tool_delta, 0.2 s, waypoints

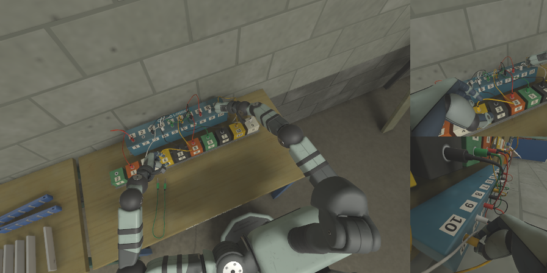R 11 979 697, -17 63 76, -98 -1 -21, 0, tips 1 37 101, 14 45 106, 6 37 56, -8 34 50. L -224 836 330, 50 81 30, 50 1 -87, 16, tips 13 -20 104, 13 -60 105, 5 -37 62, -8 -34 56. Base. Camera 1915, -6 89 46, 100 6 0

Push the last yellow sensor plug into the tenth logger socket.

R512500502501504499500t514519493i504477489m500500499r500500499 L500499500t500500500i500500500m500500499r500500500 B500500500
